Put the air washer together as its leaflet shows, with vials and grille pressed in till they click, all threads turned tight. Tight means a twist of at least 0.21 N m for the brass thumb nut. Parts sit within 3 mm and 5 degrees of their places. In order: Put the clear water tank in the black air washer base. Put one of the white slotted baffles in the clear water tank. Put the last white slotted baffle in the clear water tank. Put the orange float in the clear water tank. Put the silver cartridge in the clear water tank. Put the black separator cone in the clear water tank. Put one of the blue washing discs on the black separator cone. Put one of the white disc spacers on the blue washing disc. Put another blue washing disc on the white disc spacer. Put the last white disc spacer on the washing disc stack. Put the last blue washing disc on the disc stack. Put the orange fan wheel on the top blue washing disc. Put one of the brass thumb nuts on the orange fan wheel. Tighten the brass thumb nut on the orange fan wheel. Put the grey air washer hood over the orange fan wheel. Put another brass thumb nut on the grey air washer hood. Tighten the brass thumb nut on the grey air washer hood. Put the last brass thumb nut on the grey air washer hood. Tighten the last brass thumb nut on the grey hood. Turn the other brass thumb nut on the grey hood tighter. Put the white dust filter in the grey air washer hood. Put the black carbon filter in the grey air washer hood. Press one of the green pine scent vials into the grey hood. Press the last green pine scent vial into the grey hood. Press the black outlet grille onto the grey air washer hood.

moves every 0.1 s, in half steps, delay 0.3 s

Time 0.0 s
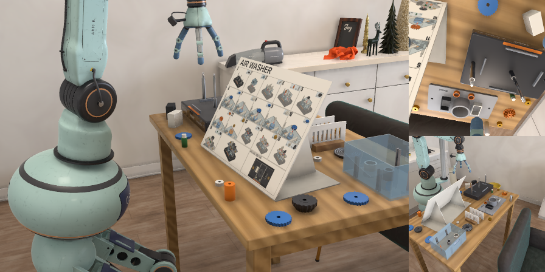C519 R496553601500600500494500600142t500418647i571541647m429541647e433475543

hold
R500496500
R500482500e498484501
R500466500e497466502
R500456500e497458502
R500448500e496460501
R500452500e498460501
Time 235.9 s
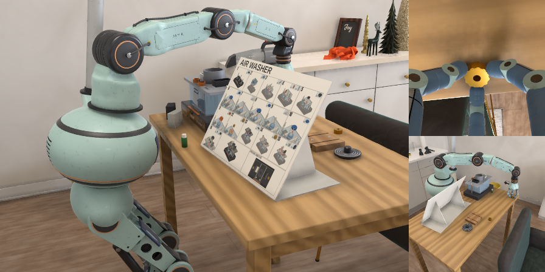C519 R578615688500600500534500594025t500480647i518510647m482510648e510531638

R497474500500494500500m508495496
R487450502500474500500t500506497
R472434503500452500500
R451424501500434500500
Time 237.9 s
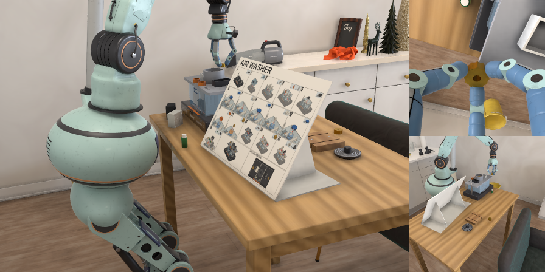C519 R513571676501600500401501484023t500480646i517509646m484510647e470462616

R481510494498472501500
R494510499498486501500
hold
hold
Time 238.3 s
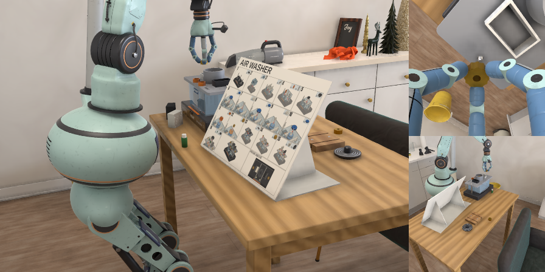C519 R498569671501600500420501440023t500480646i517509646m484510647e462457609

hold
R501502502
R500504500
R502506499i492497497m507494496
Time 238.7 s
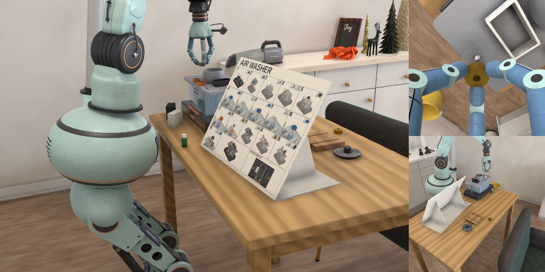C519 R497570671500600500423500437023t500480646i517509646m484510647e462457609

R500506497
R499508498
R500508500
R500510500
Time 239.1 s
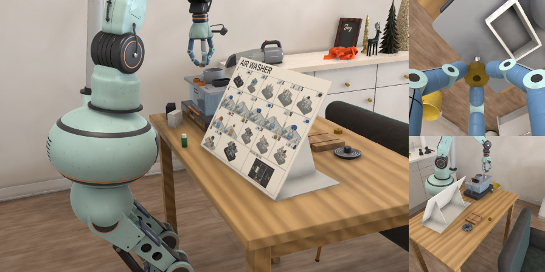C519 R498571671500600500423500437023t500480646i517510646m483509647e463458609

R500510500
R500510500
R500510500
R500510500
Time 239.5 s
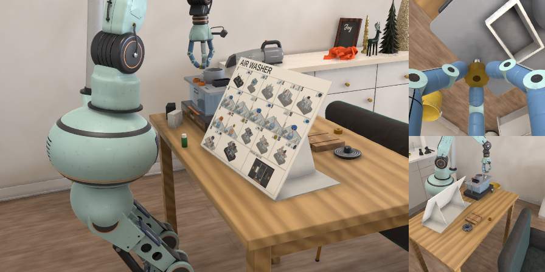C519 R498573671500600500423500437023t500480646i517510646m483509647e463458610

R500508500
R500508500
R500510500
R500510500
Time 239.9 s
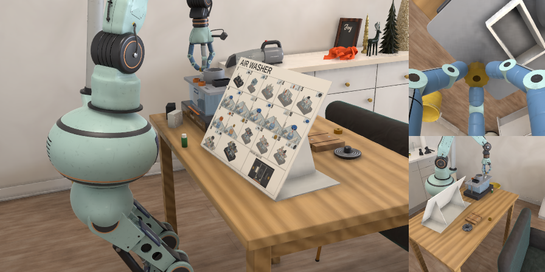C519 R498575671500600500423500437023t500480646i517510646m483509647e464459611

R500510500
R500510500i492496497m508496496
R500510500
R500508500
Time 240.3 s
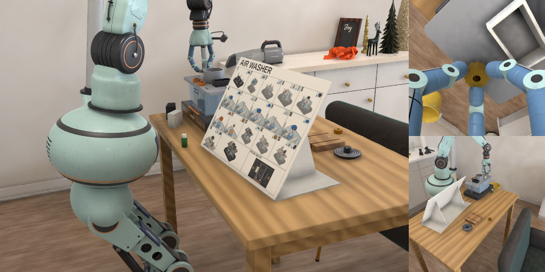C519 R498577671500600500423500437023t500480646i517510646m483509647e464459612

R500498500
hold
hold
hold
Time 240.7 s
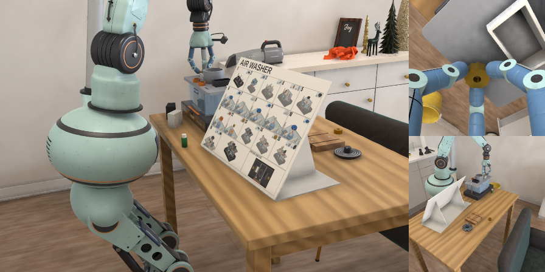C519 R498578671500600500423500437023t500481646i517510646m483509646e465460613

hold
Ri492495496
R498500501500502500500t500509497i488492494m512494495
R498500501500506500500t500512495i484490491m516492492
R500500500501514502500
R500500500501530502500
R500500500500554500500m514491492
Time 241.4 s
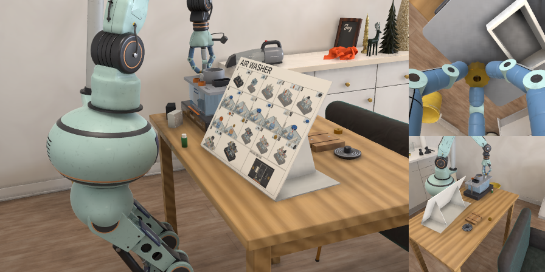C519 R498578671500600500422500437023t500480646i517510647m484509646e465459613

R500500500500584500500i483492491
R500500500500604500500
R500500500500612500500
R500500500500612500500
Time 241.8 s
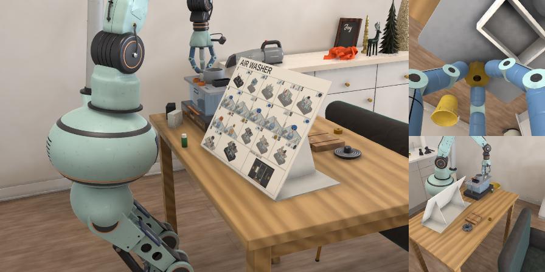C519 R498578671500600500406500465022t500481646i518508646m485510646e465459613

R500500500500612500500
R500500500501612502500
R500500500501614502500
R500500500500614500500i482493491m513490492
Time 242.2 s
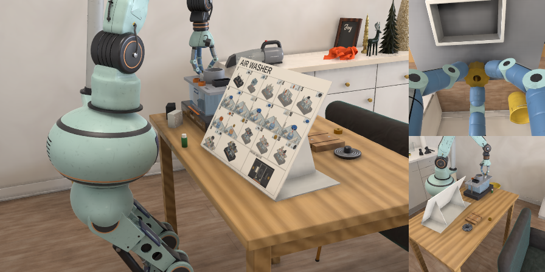C519 R498578671500600500411500545022t500481646i517509646m485510646e465459613

R498500501500610500500
R498500501501612502500
R500500500501614502500
R500500500500614500500
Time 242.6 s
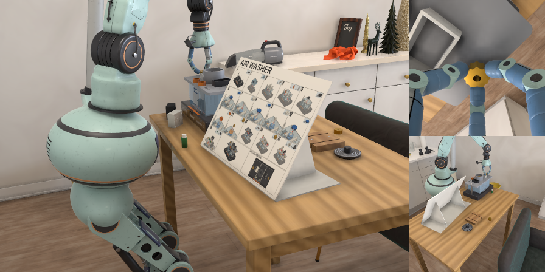C519 R498578671500600500465500594022t500481646i517509646m484509646e465459613

R500500500500614500500
R500500500501614502500
R500500500501612502500
R500500500500612500500
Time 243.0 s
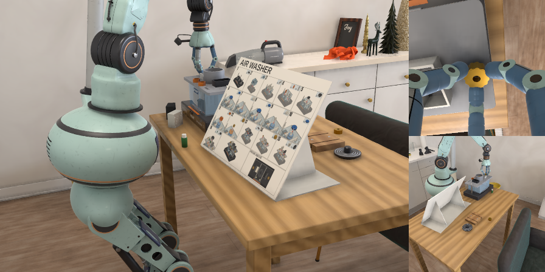C519 R498578671500600500546500589022t500481646i516509646m483509646e465459613

R498500501500610500500
R498500501500612500500
R500500500500614500500
R500500500500612500500i485491491m515491492
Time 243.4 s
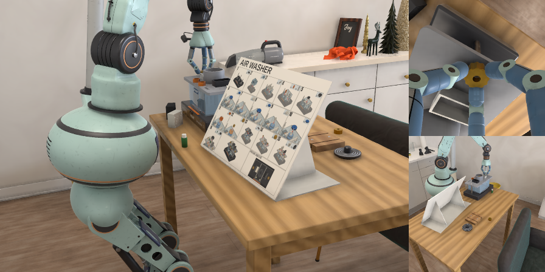C519 R498578671500600500597500524022t500481646i516509646m483509646e465460613

R500500500502612499500
R500500500502612499500
R498500501500614500500
R498500501501614502500
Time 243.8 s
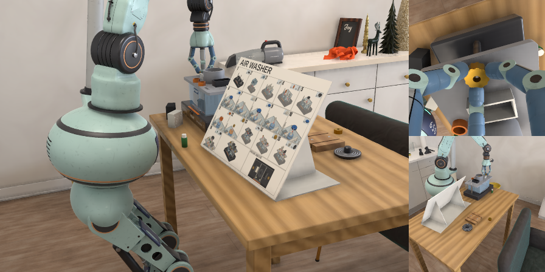C519 R498578671500600500582500443022t500481646i516510646m483509646e465460613

R500500500501612502500
R500500500500592500500
R498500501500546500500
R498500501500514500500
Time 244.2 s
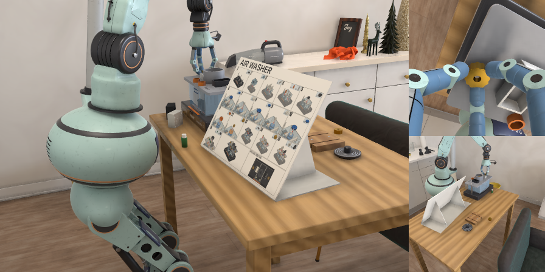C519 R498578671500600500513500401022t500481646i517509646m484510646e465459613

R500500500
Ri483492491m514491493
Rt500507497i490496495m508495496
R500500500500496500500t500501500i499500500m501499500
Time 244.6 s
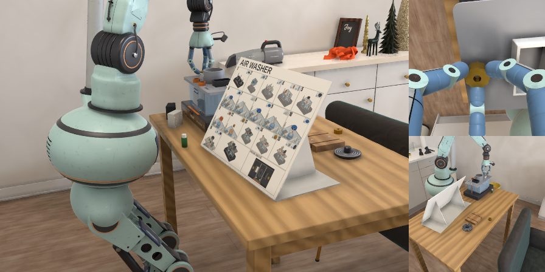C519 R498578671500600501471501404022t500481646i517509646m484510646e465459613

R500500500500484500500t500498500i502501500m498501500
R500498500499468498500t500496500i503502500m497502500
R500496500499444498500
R500494500500414500500m498501500
R500496500500392500500t500499500i501500500m498501500
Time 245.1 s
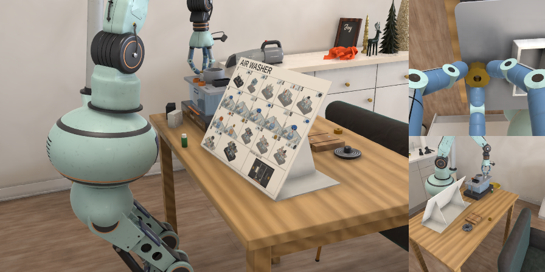C519 R498578671500600501476500403025t500480646i518510647m483510647e465459613

R500498500500384500500t500499500i501500500
R500500500500384500500t500499500i501501500m498501500
R500500500500384500500t500499500
R500500500499382498500
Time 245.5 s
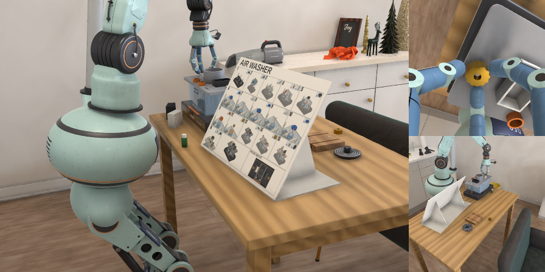C519 R498577671500600500534500406030t500477646i520512646m480512646e465459612

R500500500499382498500t500499500
R500500500500382500500
R500500500498382501500
R502500499500382500500
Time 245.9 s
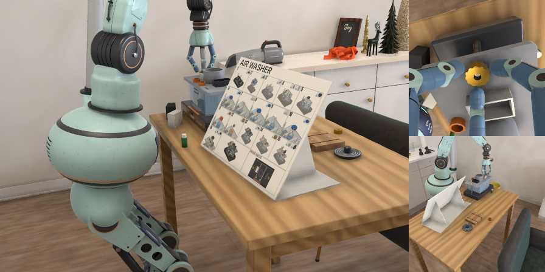C519 R498577671500600500594500466033t500476646i521512646m479513646e465459612

R500500500500384500500
R500500500499384498500
R500500500499382498500
R500500500500382500500
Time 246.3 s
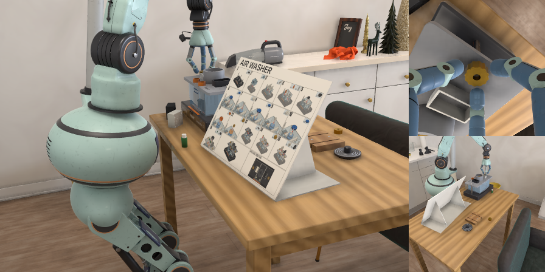C519 R498577671500600500586500552034t500475646i521513646m478513646e465459612

R500500500500384500500
R500500500499384498500
R500500500499384498500
R500500500500384500500
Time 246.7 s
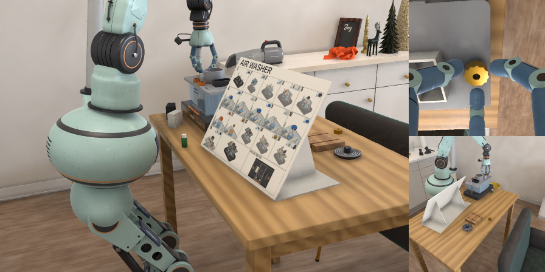C519 R498577671500600500516500599034t500475646i521513646m478513646e465459612

R500500500500382500500
R500500500499382498500
R500500500499384498500
R500500500500384500500
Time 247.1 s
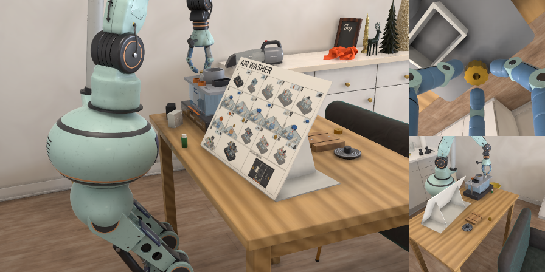C519 R498577671500600500435500576034t500475646i521513646m478513646e465459612

R500502500500382500500
R500504500499384498500
R500504500499382498500
R500504500500404500500
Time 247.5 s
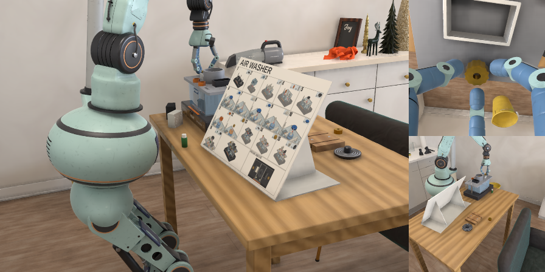C519 R498577671500600500401500487034t500475646i521513646m478513646e465459612

R500502500500452500500
hold
hold
R500500500500504500500t500504500i497498500m504498500
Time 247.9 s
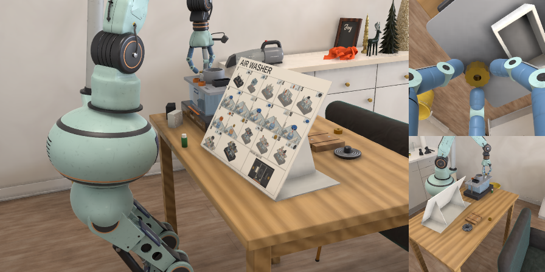C519 R498578671500600500433500426034t500475646i521513646m478513646e465459613

R500500500500510500500
R500500500500526500500t500504500i497498500m504497500
R500500500500544500500t500504500i496498500m504497500
R500500500500574500500t500504500i496498500m504497500
